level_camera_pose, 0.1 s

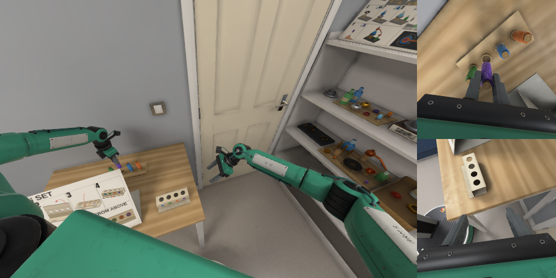R 12 646 414, -69 71 -11, -16 0 99, 70. L -536 664 511, -1 100 0, 85 1 -53, 21. Base. Camera 793, 0 69 72, 100 0 0
R503661354431571489484500599070 L366666378499600500585501447021 B500500500

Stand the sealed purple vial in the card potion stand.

L370657378500600499585500448016
